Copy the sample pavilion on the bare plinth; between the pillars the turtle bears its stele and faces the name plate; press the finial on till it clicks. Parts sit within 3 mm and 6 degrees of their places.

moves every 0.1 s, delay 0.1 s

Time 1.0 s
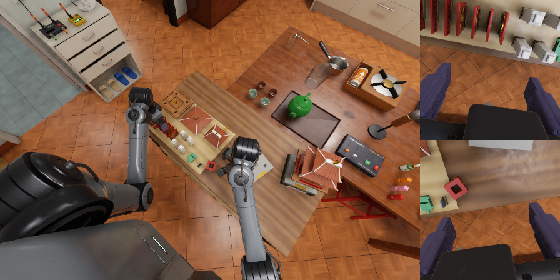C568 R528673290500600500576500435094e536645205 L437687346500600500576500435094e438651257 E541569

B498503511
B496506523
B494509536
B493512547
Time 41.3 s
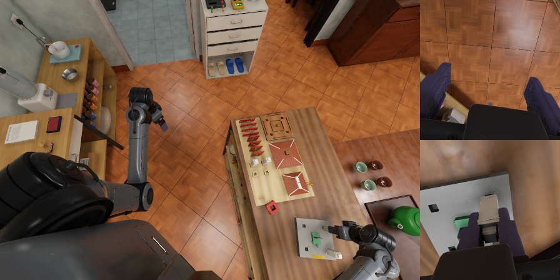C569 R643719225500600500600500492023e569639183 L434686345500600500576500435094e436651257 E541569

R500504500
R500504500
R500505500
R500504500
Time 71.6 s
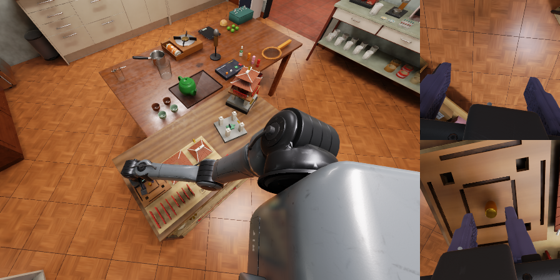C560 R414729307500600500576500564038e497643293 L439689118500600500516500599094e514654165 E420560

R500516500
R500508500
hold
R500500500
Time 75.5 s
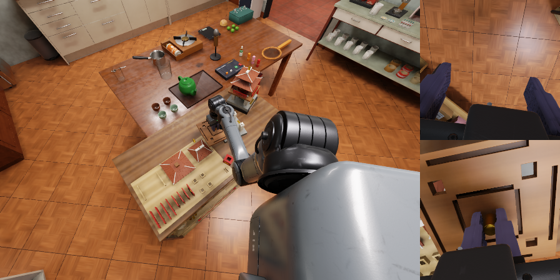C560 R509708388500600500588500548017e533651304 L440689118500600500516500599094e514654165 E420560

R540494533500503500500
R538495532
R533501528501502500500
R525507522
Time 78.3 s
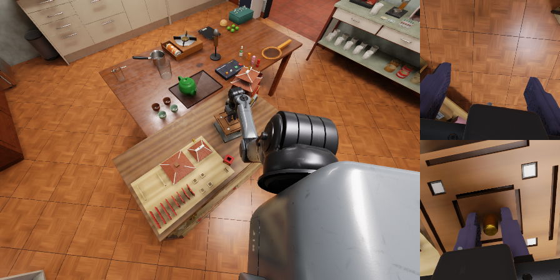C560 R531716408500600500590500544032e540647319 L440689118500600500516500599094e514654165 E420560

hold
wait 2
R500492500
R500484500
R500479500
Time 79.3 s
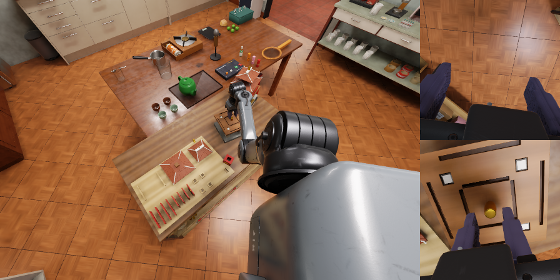C560 R531707407500600500590500544032e538647318 L439689118500600500516500599094e514654165 E420560

hold
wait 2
B496498500
B486493500
B475489500
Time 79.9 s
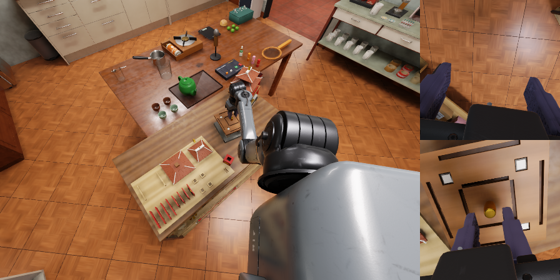C560 R533707408500600500590500544032e540647319 L441689118500600500516500599094e517654166 E420560

B472488500
B481491500
hold
hold
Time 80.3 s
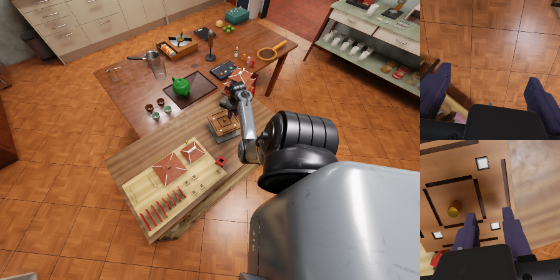C560 R535706408501600500590500543032e540647319 L440689119500600500518500598094e514654166 E420560

hold
hold
hold
hold
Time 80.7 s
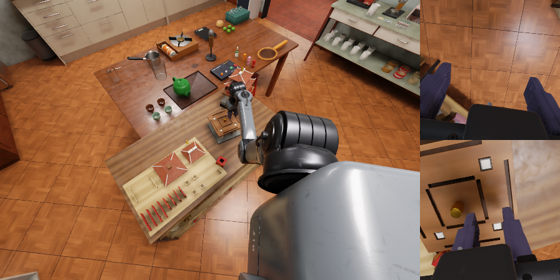C560 R534707408500600500590500543032e539647318 L438689119500600500518500598094e514654165 E420560

hold
hold
R495495493
R488490484500499500500
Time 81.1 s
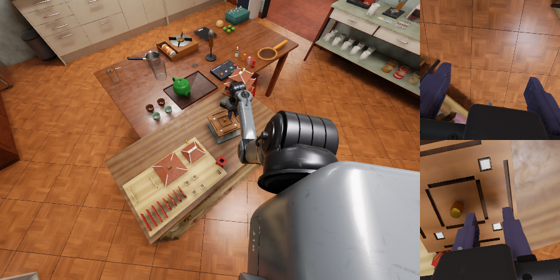C560 R533706407501600500590500543032e539648317 L438689119500600500518500598094e514654165 E420560

R478495471
R471501461500498500500
R468505456500497500500
R468506456
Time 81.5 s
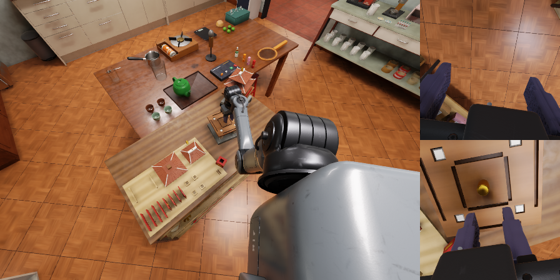C560 R523705393500600500589499545032e535652302 L438689119500600500518500598094e514654165 E420560

R468505457499498500500
R467505457499497500500
R467506456500497500500
R467506456500498501500
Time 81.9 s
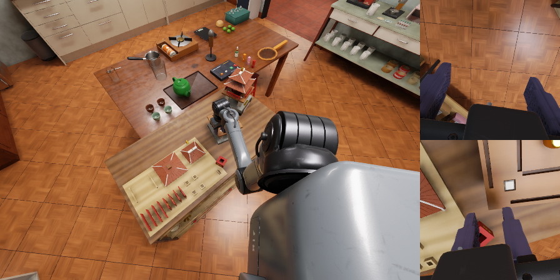C560 R506707371501600500587499549032e537654287 L438689119500600500518500598094e514654165 E420560

R468506457499498501500
R468505458499498500500
R468505457500498500500
R468506456500497501500
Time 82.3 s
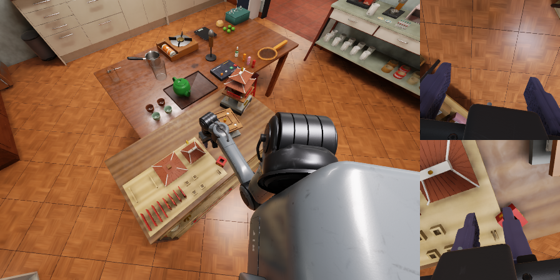C560 R494709354501600500586499551032e543653278 L438689119500600500518500598094e514654165 E420560

R467506457
R467505457499498500500
R467505457500497500500
R468505457500497501500
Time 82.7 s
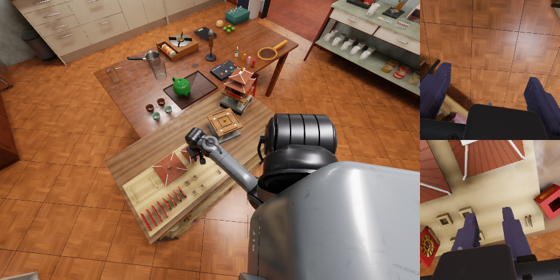C560 R479712334501600500584499555032e549653277 L438689119500600500518500598094e514654165 E420560

R468505457499498501500
R467506457499498500500
R467505458500497500500
R467505458
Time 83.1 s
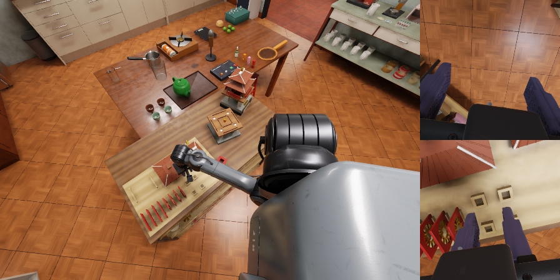C560 R465714315501600500582499558032e548653282 L438689119500600500518500598094e514654165 E420560

R467505457499498501500
R467505456499497501500
R468505456500497500500
R468505457500498500500
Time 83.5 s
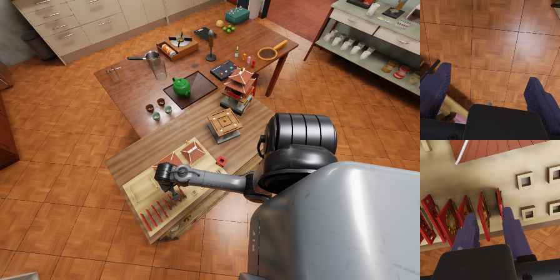C560 R450717295500600500580500561032e538654286 L438689119500600500518500598094e514654165 E420560

R469508459499498501500
R472512463499498501500
R481518475500498500500
R491521488
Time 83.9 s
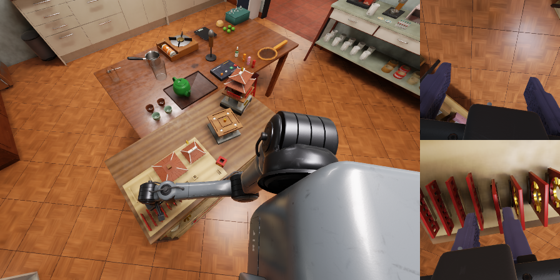C560 R437721278500600500578500563032e526653284 L438689119500600500518500598094e514654165 E420560

R498520496
R500516499
R499509500
hold
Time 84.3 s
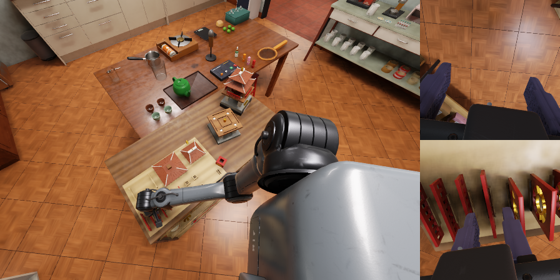C560 R436729276500600500577499563032e523652284 L438689119500600500518500598094e514654165 E420560

hold
R501500500
R501502500500500500490
R501510500
R500518500e495499503
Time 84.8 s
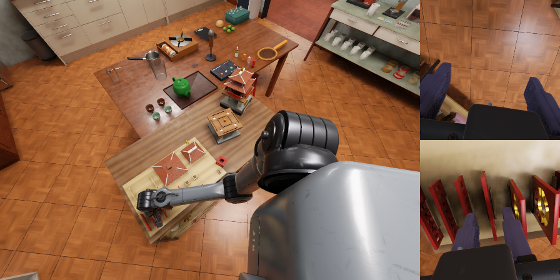C560 R436731277500600500577500563032e523652284 L438689119500600500518500598094e514654165 E420560

R500518500e494499503
R500513501e496499501
R500507500e498499500
hold
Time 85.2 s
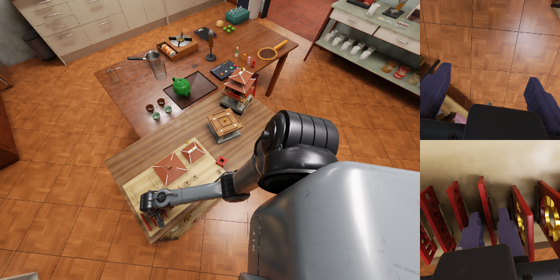C560 R436738276500600500577500563022e521652284 L438689119500600500518500598094e514654165 E420560

hold
R500500500500500500478
hold
hold
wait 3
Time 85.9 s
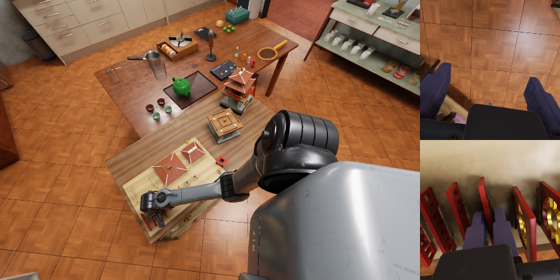C560 R436738276500600500577500563004e521652284 L438689119500600500518500598094e514654165 E420560

hold
hold
R500487500
R500473500
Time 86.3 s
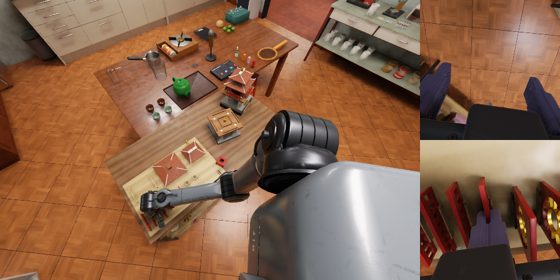C560 R436734276500600500577500563004e522652284 L438689119500600500518500598094e514654165 E420560

R500462501
R501457501
R503463505500502500500
R506474512501504500500
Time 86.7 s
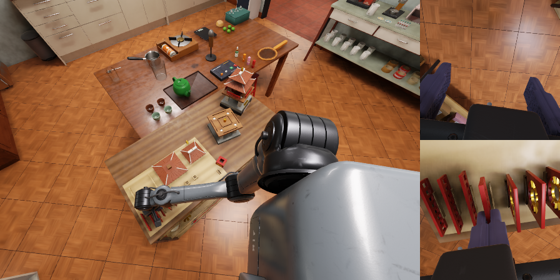C560 R437718277499600500578501563004e527653284 L438689119500600500518500598094e514654165 E420560

R514485525502508500500
R520490538503514501500
R525494545503516501500
R526496546504517502500
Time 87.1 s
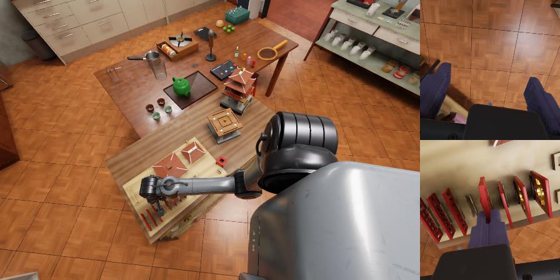C560 R445713293498600504588500547004e536654288 L438689119500600500518500598094e514654165 E420560

R525497546504517502500
R525497547504517502500
R525496547504517503500
R526496546504517503500
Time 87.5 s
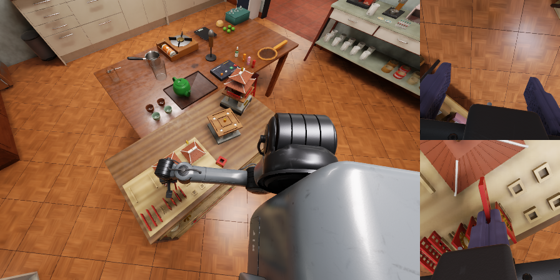C560 R458711316496599511598502519004e547653292 L438689119500600500518500598094e514654165 E420560

R526497546503517503500
R525496547503516503500
R525496546504516504500
R526496546504517504500
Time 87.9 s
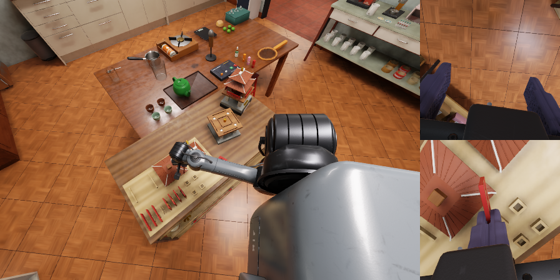C560 R469709337494598517600507494004e554652290 L438689119500600500518500598094e514654165 E420560

R526496547503517504500
R525496546503516504500
R525496546503516505500
R526496547503517505500
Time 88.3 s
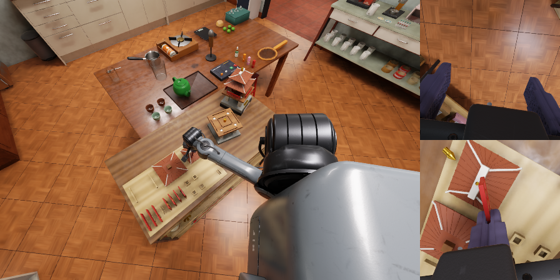C560 R479708355492597522595514472004e553653285 L438689119500600500518500598094e514654165 E420560

R525496547503517505500
R524496547503516505500e486502502
R525496546503516506500
R526496547503516506500
